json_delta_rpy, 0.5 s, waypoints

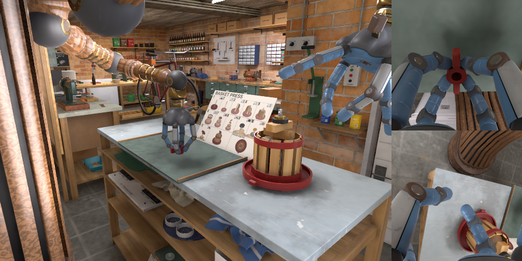R 456 -497 328, -39 23 -89, 53 85 -1, 27, tips 0 -24 179, 146 0 158, 0 23 179, -146 0 157. L 496 131 74, 0 0 -100, 65 -76 0, 28, tips 0 23 179, 24 0 178, 0 -24 178, -24 0 179. Base. Camera -117 -721 439, 61 74 -27, 77 -64 -2

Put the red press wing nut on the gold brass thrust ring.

{"right": {"position": {"x": 0.5, "y": -0.7, "z": -0.6}, "thumb": {"thumb_x": 0.0, "thumb_y": 0.5, "thumb_z": 0.5}, "index": {"index_x": -0.8, "index_y": 0.0, "index_z": 0.4}, "middle": {"middle_x": 0.0, "middle_y": 0.1, "middle_z": 0.0}, "ring": {"ring_x": 0.0, "ring_y": 0.0, "ring_z": 0.2}}, "left": {"position": {"x": 71.7, "y": -132.5, "z": 107.2}, "rotation": {"roll": 0.1, "pitch": 0.1, "yaw": -0.1}, "grip": 0.07, "thumb": {"thumb_x": 0.0, "thumb_y": -13.9, "thumb_z": -7.4}, "index": {"index_x": -19.1, "index_y": 0.3, "index_z": -10.9}, "middle": {"middle_x": -0.1, "middle_y": 19.7, "middle_z": -10.8}, "ring": {"ring_x": 20.9, "ring_y": 0.3, "ring_z": -11.9}}}
